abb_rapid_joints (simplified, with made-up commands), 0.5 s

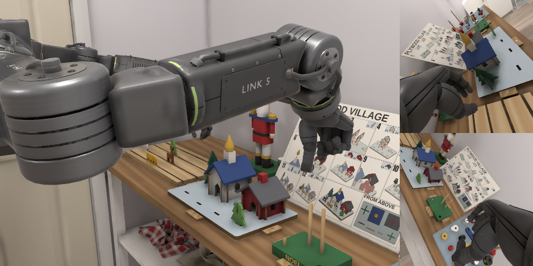R joints 68 82 -62 98 101 -62 -22, 501 -400 1047, 0 0 -100, 83 56 0, 24, tips 13 14 91, 14 65 91, 5 36 62, -9 34 55, -18 33 50. L joints 74 54 -87 66 119 -54 -62, 594 315 905, 1 -1 -100, -50 87 -1, 20, tips 13 -23 104, 20 -55 106, 5 -55 105, -8 -34 55, -18 -34 49. Torso joints 744. Base. Camera 114 -908 1280, 35 90 -27, 93 -38 -4
T_ROB_R: MoveAbsJ [67.9,82.1,-61.6,97.9,100.7,-62.1,-21.7], v10, fine, tool0;
T_ROB_R: g_MoveTo 24.4;
T_ROB_R: Set_thumb [13.2,13.5,91.0];
T_ROB_R: Set_index [13.5,64.8,91.1];
T_ROB_R: Set_middle [5.4,36.3,61.9];
T_ROB_R: Set_ring [-8.6,33.5,55.4];
T_ROB_R: Set_little [-18.1,32.7,49.7];
T_ROB_L: MoveAbsJ [74.1,53.5,-87.2,65.8,118.8,-54.2,-62.2], v10, fine, tool0;
T_ROB_L: g_MoveTo 19.7;
T_ROB_L: Set_thumb [12.9,-23.0,104.5];
T_ROB_L: Set_index [20.0,-55.2,105.6];
T_ROB_L: Set_middle [5.0,-55.3,105.5];
T_ROB_L: Set_ring [-8.3,-33.8,55.0];
T_ROB_L: Set_little [-18.3,-33.7,49.0];
Set_torso [744.5];
Set_base [0.0,0.0,0.0];

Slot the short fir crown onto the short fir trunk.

T_ROB_R: MoveAbsJ [67.8,82.0,-61.7,97.9,100.7,-61.9,-21.7], v10, fine, tool0;
T_ROB_R: g_MoveTo 24.6;
T_ROB_R: Set_thumb [13.1,13.5,91.0];
T_ROB_R: Set_index [13.6,64.9,91.1];
T_ROB_R: Set_middle [5.4,36.5,61.7];
T_ROB_R: Set_ring [-8.7,33.5,55.4];
T_ROB_R: Set_little [-18.0,32.7,49.4];
T_ROB_L: MoveAbsJ [74.1,61.7,-91.8,69.4,114.5,-40.8,-43.8], v150, fine, tool0;
T_ROB_L: g_MoveTo 19.9;
T_ROB_L: Set_thumb [13.0,-22.7,104.5];
T_ROB_L: Set_middle [5.0,-55.3,105.4];
T_ROB_L: Set_ring [-8.4,-34.0,55.1];
T_ROB_L: Set_little [-18.6,-33.9,48.6];
Set_torso [745.4];
